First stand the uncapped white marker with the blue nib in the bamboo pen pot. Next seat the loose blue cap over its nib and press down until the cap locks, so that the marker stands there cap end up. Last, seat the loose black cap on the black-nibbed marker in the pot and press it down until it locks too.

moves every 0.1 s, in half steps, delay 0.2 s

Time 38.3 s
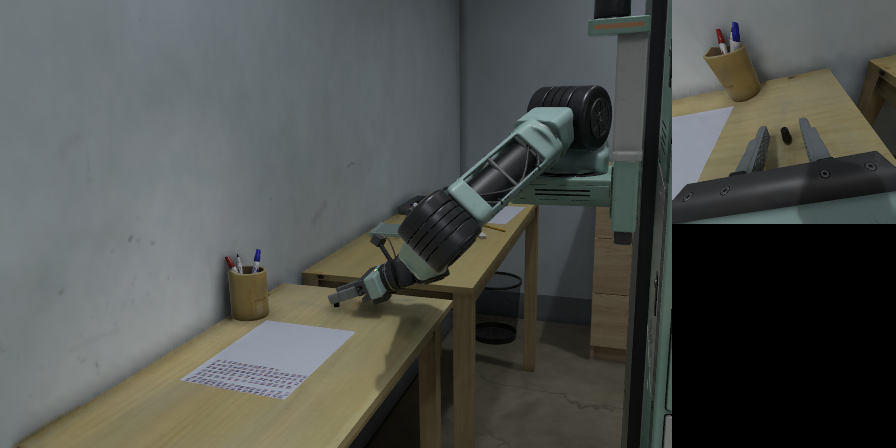C512 R491620589413538532535500594043e536561493

hold
hold
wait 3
R502492499
R499480498
R488462499
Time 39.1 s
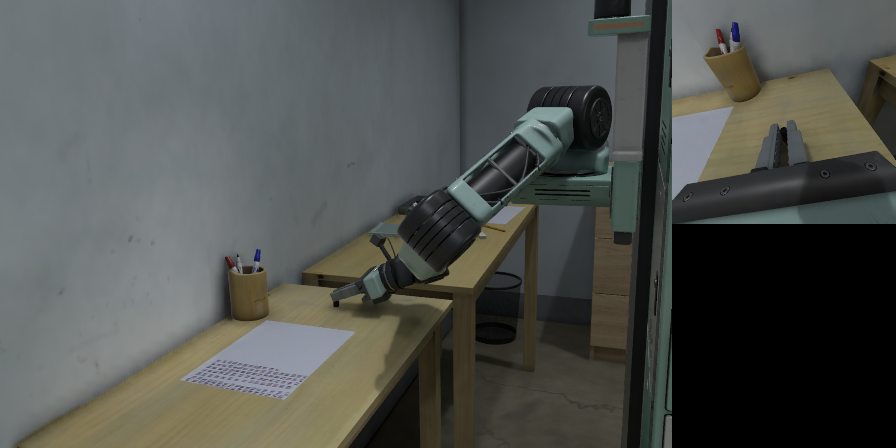C512 R491619589413538532535500594011e536561493

R476444501
R460428501498502501500
R445416502496502502500e471422497
R434408503496504502500e470408502
R428408504
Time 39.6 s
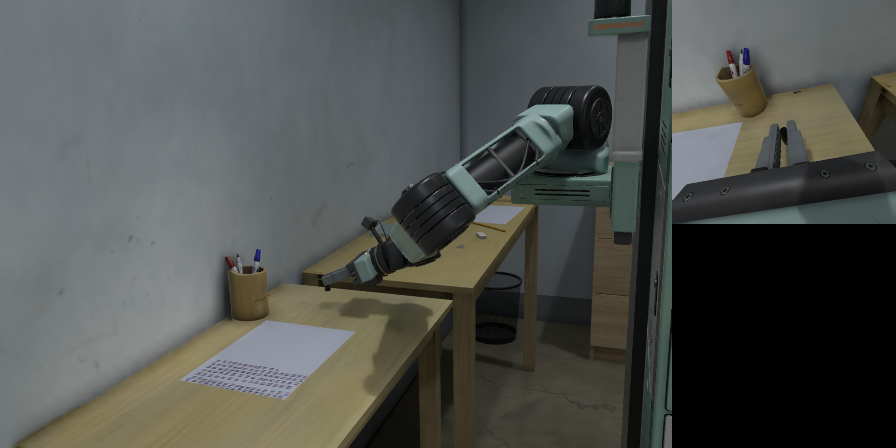C512 R485608589413538532535501594011e533554492

R425410503496504502500
R421414505496504500500
R415424506496504500500
R407438508496504500500
R403460508495504503500
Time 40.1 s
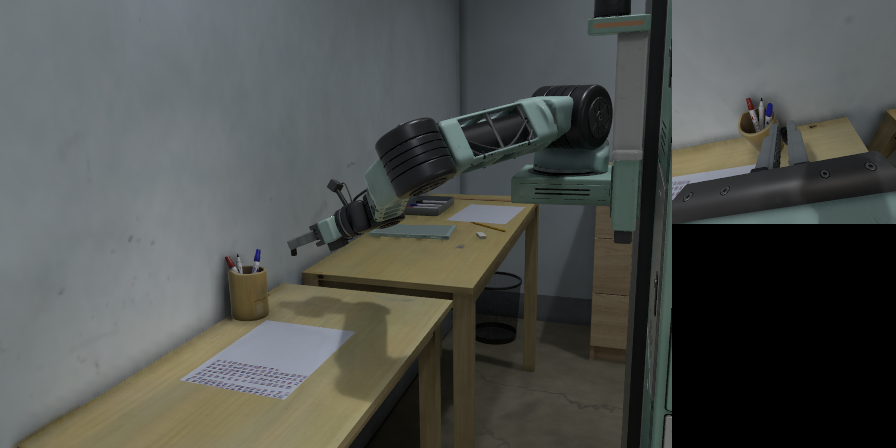C512 R467587590414538534538504592011e527532492

R404476510495506503500
R420496506
R438504503497502499500
R464512501
R484512499498502501500
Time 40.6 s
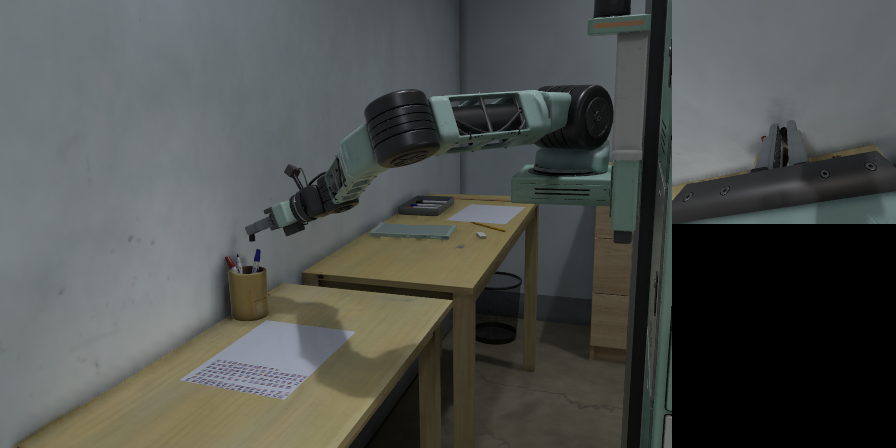C512 R445580592415539535541508591011e523521499

R497510499
R501506497
hold
hold
hold
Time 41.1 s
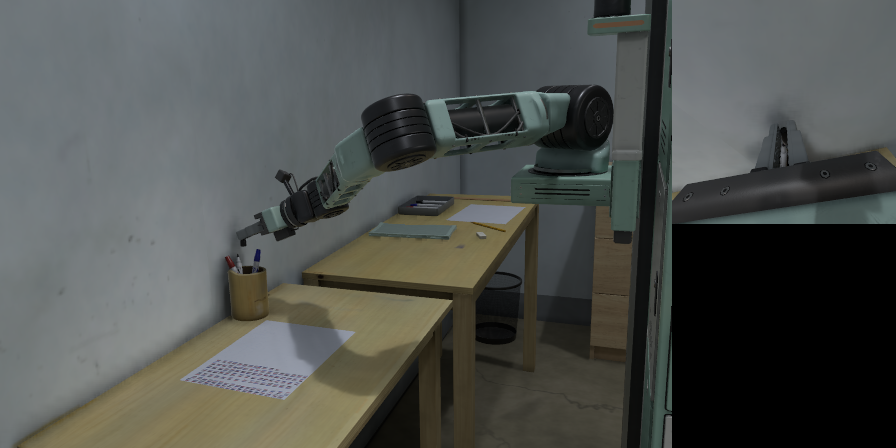C512 R441583592415539536542509590011e522523501

R495502498
R489506497
R484512495
R487516493
R492518493
R499516494497500499500
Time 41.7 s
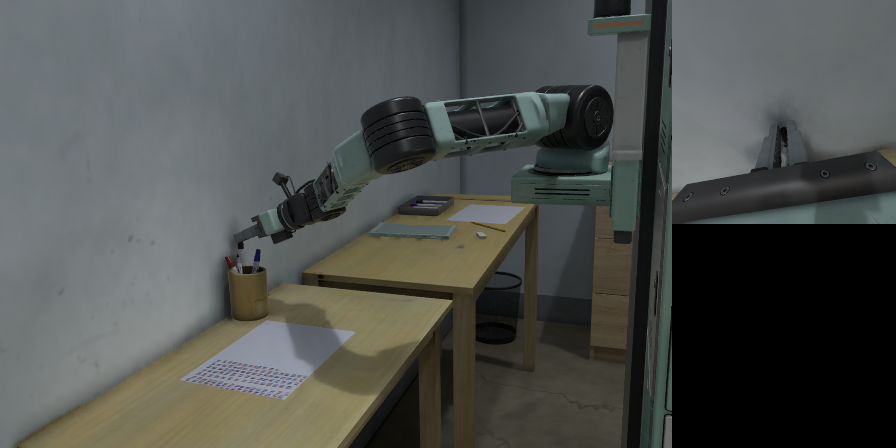C512 R439584592415539536542509590011e521524501

R503512492492498497500
R506506490487498496500
R506502490483498493500
R506500490480500492500
R505502493486500494500
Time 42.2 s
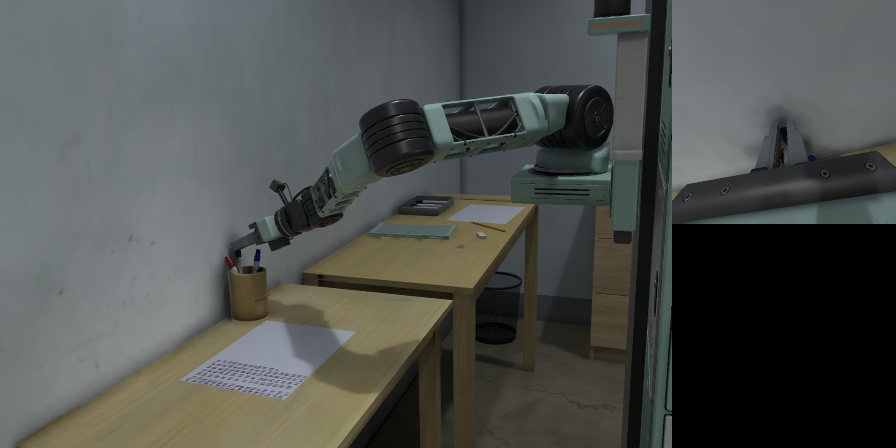C512 R438588590416542533542512590011e521524502

R505504493
R503504494503500501500
R503502494511500503500
R504500495518500504500
R504498495518500504500
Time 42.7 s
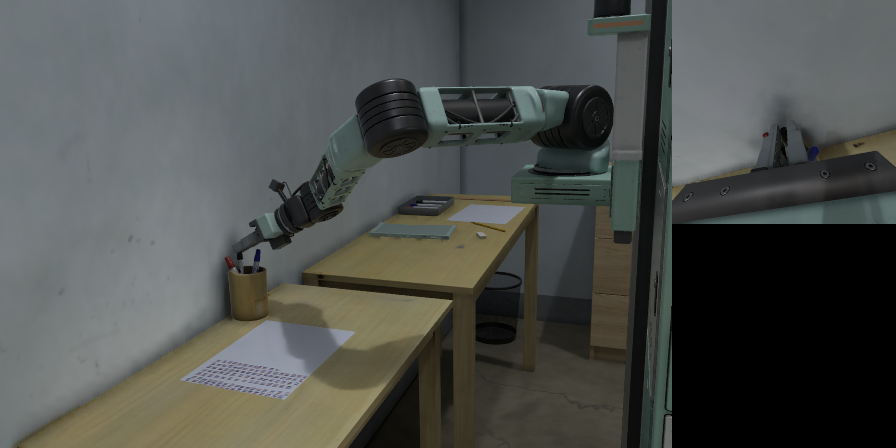C512 R439589588417548529542519589011e520518505

R504498491512500505500
R508498489505500504500
R510498484499500503500
R511498483497502504500
R508504485496500502500
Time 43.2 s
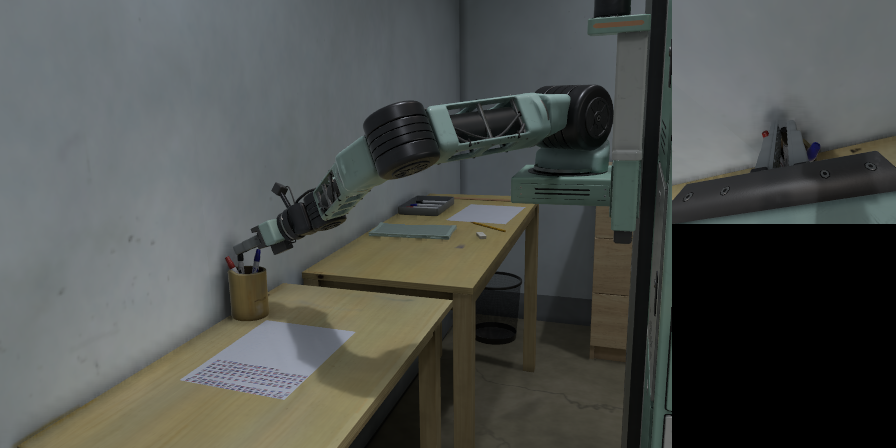C512 R440590586416542534542511590011e523526499

R506512490497500499500
R504518495497500495500
R504524495496500493500
R504528495496498493500
R504530495
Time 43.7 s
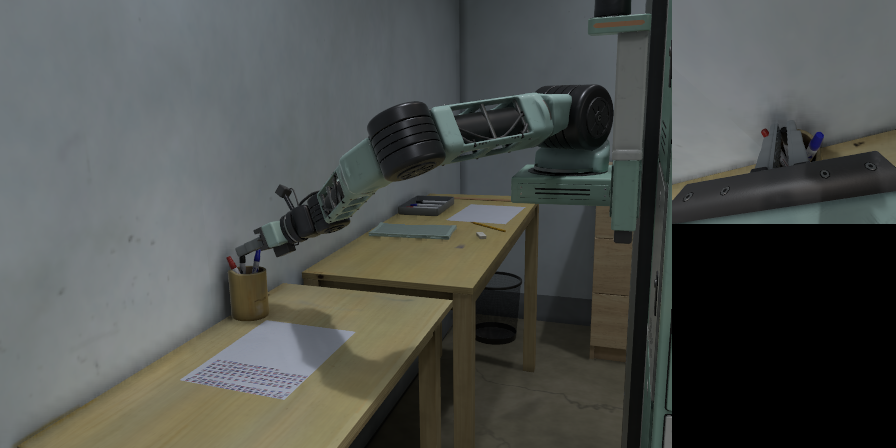C512 R441590584415541534542513590011e524526497

R505530493498498492500
hold
R503528494
hold
hold
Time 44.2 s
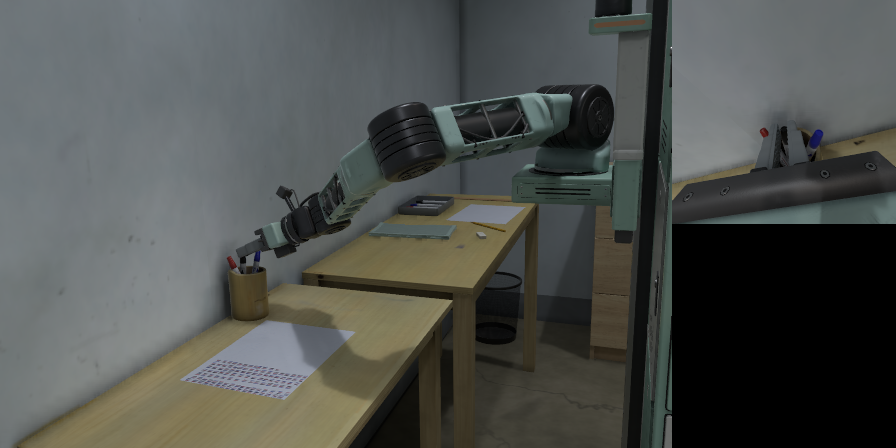C512 R442591584415541533542514590011e524526497

R503522496
R503516496499498494500
R504508498498500496500
R502500499499500498500
R503494501500500500500
R501490502
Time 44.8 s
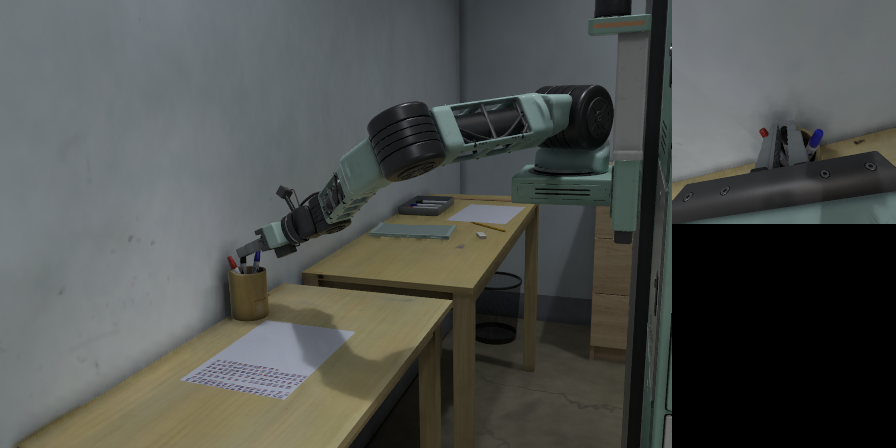C512 R442590584415541533542514590011e524526497

R501490502
hold
hold
hold
R503498501498500501500
R504500503495500503500
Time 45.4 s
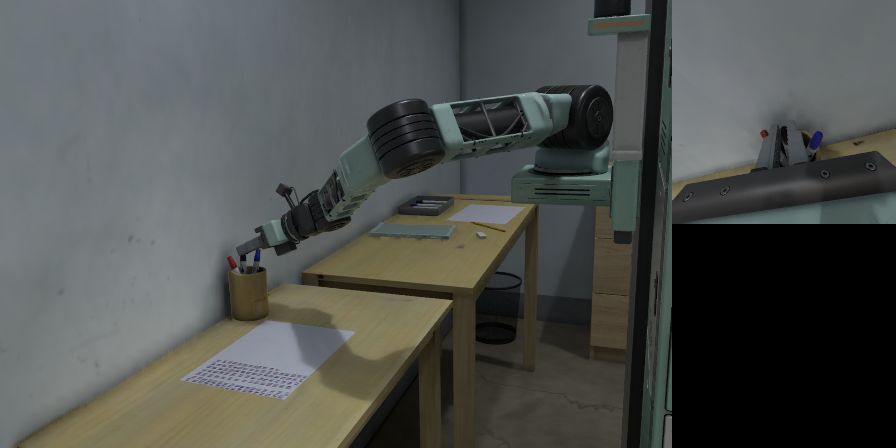C512 R442589584415541533542514590011e524525497

R505502506490500503500
R505504509486500503500
R505504509488500502500
R506504508489500501500
R504504503494500501500
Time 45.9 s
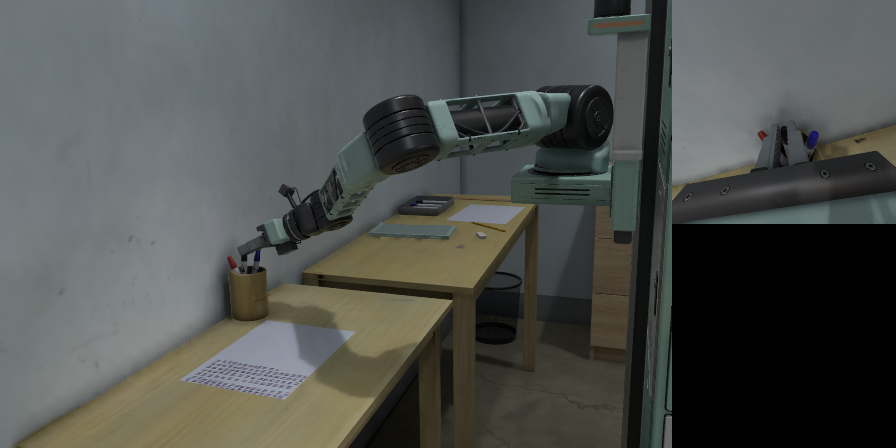C512 R442590585414542530541521589011e522523499

R503502501496500502510
R502500499500500500507
R503498501500500500500
hold
hold
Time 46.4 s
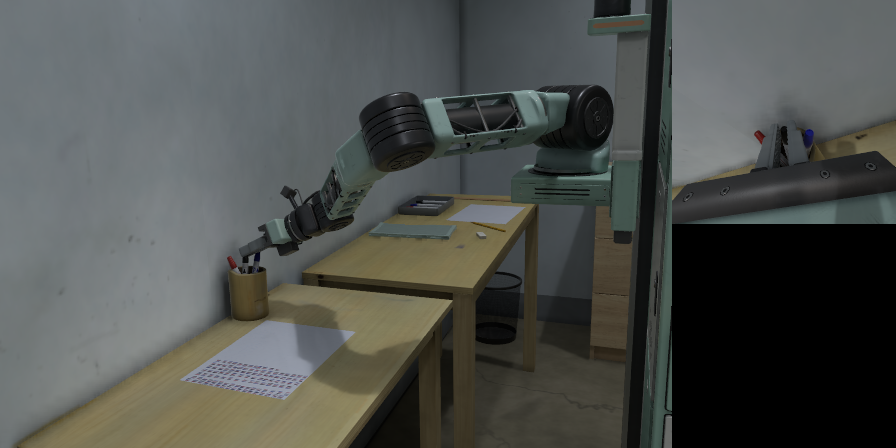C512 R443591586414543529541524588011e521522502

hold
Re500494500
R505494497
R510488497
R520474494
R529462494
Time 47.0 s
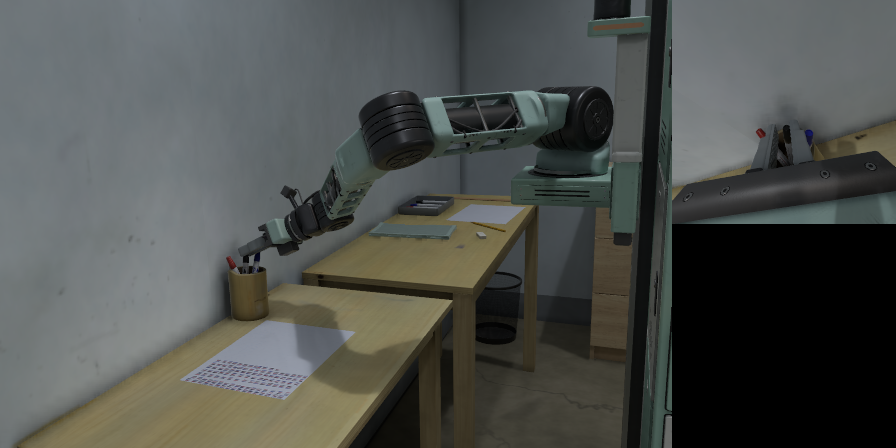C512 R443591586414543528541525588018e521522502

R539446489
R547434487500500500540
R552424484500500500540
R555418485500500500540
R552422487500500500540
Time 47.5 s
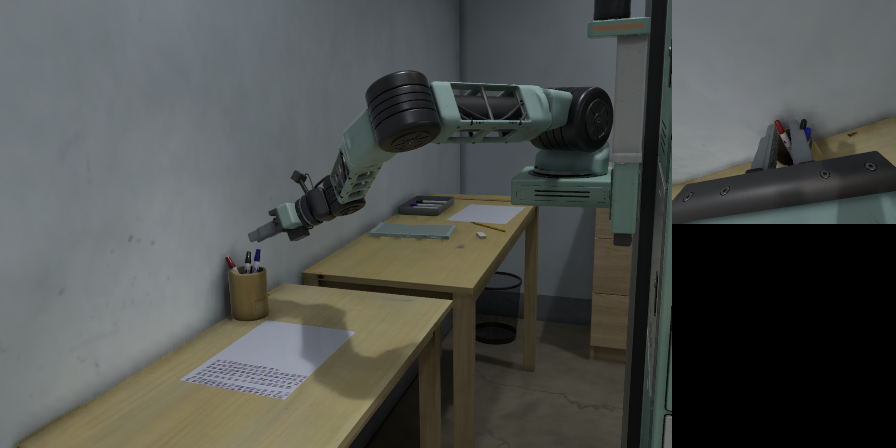C512 R450581584414543528541525588018e524513498

R545432488500500500525
R534450491
R522466495
R512484498
hold
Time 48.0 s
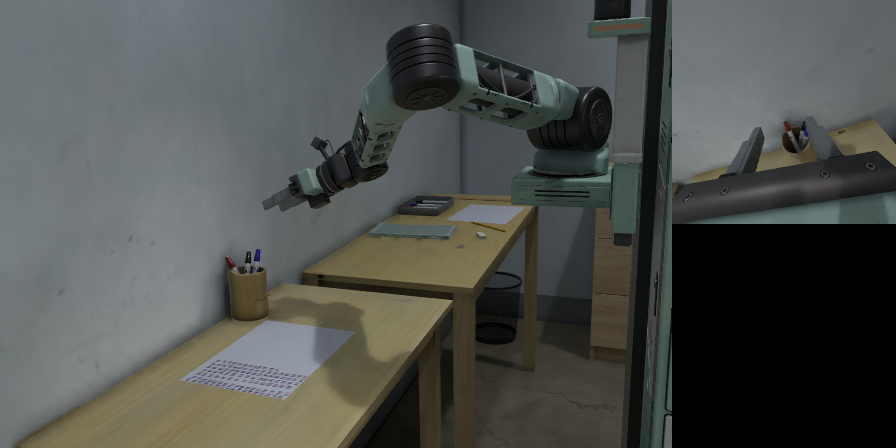C512 R462564582414543528541525588058e531497493

R502498499
hold
hold
hold
hold
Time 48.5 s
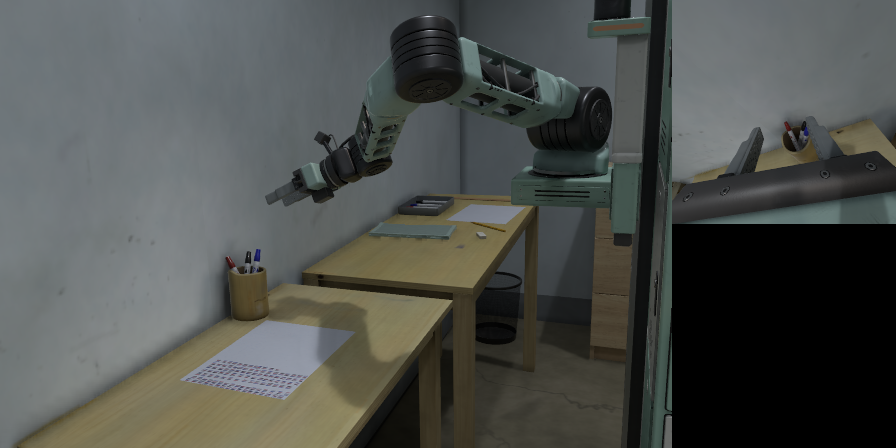C512 R463562581414543528541525588060e532495493

hold
hold
hold
hold
hold
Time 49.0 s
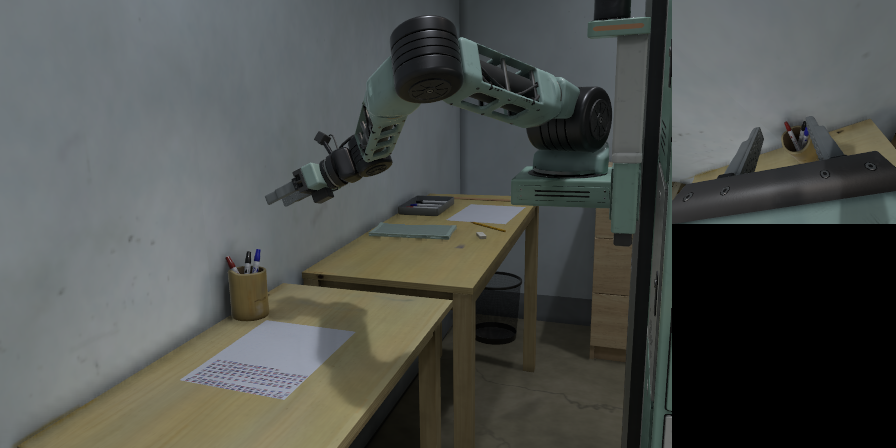C512 R463562581414543528541525588060e532495493

done
